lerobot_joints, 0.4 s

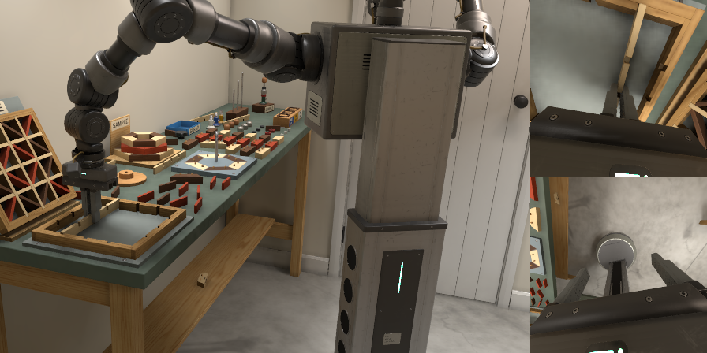R joints 134 21 -99 129 -67 36 -158, 367 -120 303, 0 0 -100, 0 -100 0, 110. L joints 60 132 -117 98 -39 14 28, -68 713 31, 0 -1 -100, 48 87 -1, 7. Torso joints 773. Base. Camera -1258 596 505, 93 -21 -30, -21 -98 5
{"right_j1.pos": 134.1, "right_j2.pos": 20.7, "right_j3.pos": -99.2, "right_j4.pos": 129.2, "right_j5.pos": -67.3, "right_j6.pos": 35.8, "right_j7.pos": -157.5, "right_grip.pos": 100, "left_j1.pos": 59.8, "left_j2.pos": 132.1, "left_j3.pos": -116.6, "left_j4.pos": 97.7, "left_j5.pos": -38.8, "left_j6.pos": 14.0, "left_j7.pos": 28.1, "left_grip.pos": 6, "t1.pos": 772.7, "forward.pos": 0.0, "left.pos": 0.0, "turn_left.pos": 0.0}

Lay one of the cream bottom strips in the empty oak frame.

{"right_j1.pos": 134.1, "right_j2.pos": 20.6, "right_j3.pos": -99.2, "right_j4.pos": 129.2, "right_j5.pos": -67.3, "right_j6.pos": 35.8, "right_j7.pos": -157.5, "right_grip.pos": 100, "left_j1.pos": 60.2, "left_j2.pos": 131.7, "left_j3.pos": -117.3, "left_j4.pos": 97.4, "left_j5.pos": -38.6, "left_j6.pos": 13.8, "left_j7.pos": 28.1, "left_grip.pos": 0, "t1.pos": 772.7, "forward.pos": -0.1, "left.pos": 0.0, "turn_left.pos": 0.0}
